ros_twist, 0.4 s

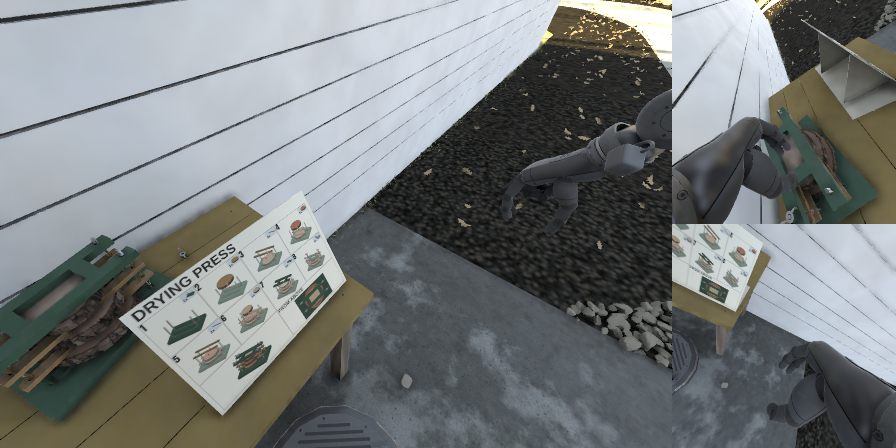R 397 -373 335, -17 -12 -98, 80 56 -21, 54, tips 15 12 124, 24 81 126, 6 81 126, -10 40 66, -21 39 60. L 274 592 285, 0 1 -100, -85 53 0, 33, tips 15 -23 125, 24 -70 125, 7 -71 126, -10 -40 66, -21 -39 60. Base. Camera 68 -3 685, 68 -3 -73, -4 -100 0

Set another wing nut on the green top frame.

right_twist: {linear: {x: 0.002, y: -0.001, z: -0.001}, angular: {x: 0.01, y: 0.00, z: 0.00}}
right_gripper: {position: 0.054}
right_thumb: {thumb_x: 0.000, thumb_y: 0.000, thumb_z: 0.000}
right_index: {index_x: 0.000, index_y: 0.000, index_z: 0.000}
right_middle: {middle_x: 0.000, middle_y: 0.000, middle_z: 0.000}
right_ring: {ring_x: 0.000, ring_y: 0.000, ring_z: 0.000}
right_little: {little_x: 0.000, little_y: 0.000, little_z: 0.000}
left_twist: {linear: {x: 0.002, y: -0.001, z: 0.000}, angular: {x: 0.01, y: 0.00, z: 0.00}}
left_gripper: {position: 0.034}
left_thumb: {thumb_x: 0.000, thumb_y: 0.000, thumb_z: 0.000}
left_index: {index_x: 0.000, index_y: 0.000, index_z: 0.000}
left_middle: {middle_x: 0.000, middle_y: 0.000, middle_z: 0.000}
left_ring: {ring_x: 0.000, ring_y: 0.000, ring_z: 0.000}
left_little: {little_x: 0.000, little_y: 0.000, little_z: 0.000}
cmd_vel: {linear: {x: 0.016, y: -0.166}, angular: {z: 0.008}}
